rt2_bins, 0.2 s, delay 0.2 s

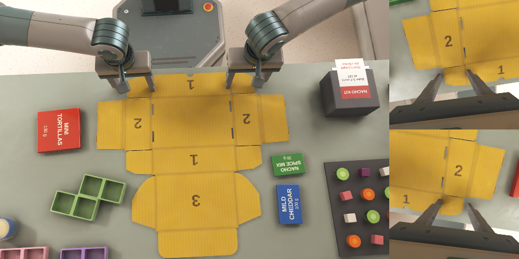R 559 -75 14, 1 4 -100, -1 -100 -4, 80. L 564 230 14, 0 -4 -100, -2 -100 4, 80. Base. Camera 938 61 899, -27 2 -96, 6 100 1

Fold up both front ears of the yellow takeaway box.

0 129 136 131 128 128 128 96 128 121 131 128 128 128 96 128 128 128
